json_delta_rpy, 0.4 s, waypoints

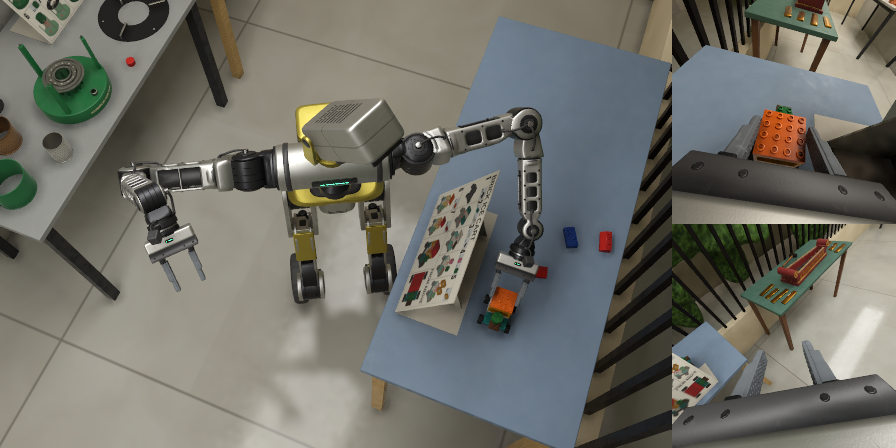R 372 -358 489, 77 29 -57, 34 -94 0, 50. L 371 444 112, 74 -37 -56, -46 -89 -1, 63. Base. Camera 924 -5 1914, -42 0 -91, 9 100 -4

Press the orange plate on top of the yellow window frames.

{"right": {"position": {"x": 1.6, "y": 1.9, "z": 0.7}, "rotation": {"roll": -0.1, "pitch": 0.1, "yaw": 0.0}}, "left": {"position": {"x": -1.2, "y": 0.4, "z": -1.4}, "rotation": {"roll": 0.0, "pitch": 1.3, "yaw": 0.0}, "grip": 0.48}}
